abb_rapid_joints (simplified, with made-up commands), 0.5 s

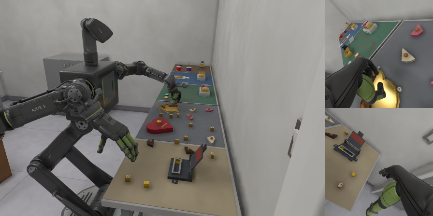R joints 98 116 -73 134 91 -74 20, 287 -422 203, 0 -1 -100, 100 -1 0, 96, tips 15 -12 123, 21 106 124, 4 106 125, -13 107 122, -28 104 102. L joints 53 78 -62 117 45 -97 107, 404 456 44, 0 -1 -100, -34 -94 0, 12, tips 17 -28 106, 17 -66 108, 6 -44 73, -10 -41 62, -22 -39 56. Torso joints 351. Base. Camera 513 -1000 611, -13 92 -38, 99 15 3
T_ROB_R: MoveAbsJ [97.8,116.0,-73.5,134.5,91.3,-74.3,20.4], v10, fine, tool0;
T_ROB_R: g_MoveTo 96.0;
T_ROB_R: Set_thumb [14.9,-12.1,123.1];
T_ROB_R: Set_index [21.1,105.7,124.2];
T_ROB_R: Set_middle [4.0,106.3,125.3];
T_ROB_R: Set_ring [-12.5,106.7,121.6];
T_ROB_R: Set_little [-28.1,104.4,102.2];
T_ROB_L: MoveAbsJ [53.0,78.1,-62.4,117.0,44.6,-96.6,107.2], v10, fine, tool0;
T_ROB_L: g_MoveTo 12.1;
T_ROB_L: Set_thumb [17.3,-27.8,106.4];
T_ROB_L: Set_index [17.3,-66.2,107.8];
T_ROB_L: Set_middle [6.2,-43.7,72.7];
T_ROB_L: Set_ring [-9.6,-41.1,61.9];
T_ROB_L: Set_little [-21.9,-39.4,56.1];
Set_torso [351.0];
Set_base [0.0,0.0,0.0];

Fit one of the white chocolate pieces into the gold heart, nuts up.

T_ROB_R: Set_thumb [14.9,-12.0,123.1];
T_ROB_L: MoveAbsJ [58.3,62.7,-65.1,115.9,39.4,-87.4,83.4], v400, fine, tool0;
T_ROB_L: g_MoveTo 12.3;
T_ROB_L: Set_thumb [17.7,-27.9,105.9];
T_ROB_L: Set_index [17.2,-66.3,107.6];
T_ROB_L: Set_middle [6.0,-43.7,74.2];
T_ROB_L: Set_ring [-9.5,-40.9,65.7];
T_ROB_L: Set_little [-20.8,-39.3,59.3];
Set_base [-0.2,0.2,0.0];
